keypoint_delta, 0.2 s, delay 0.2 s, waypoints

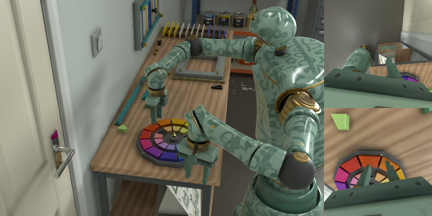R -28 911 1384, 0 100 0, 44 0 90, 41. L 103 827 925, 0 100 0, -87 0 49, 48. Base. Camera 973, 0 53 85, 100 1 0

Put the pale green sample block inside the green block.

R481503595509500498491499505 L500500500500500500500500500 B500500500
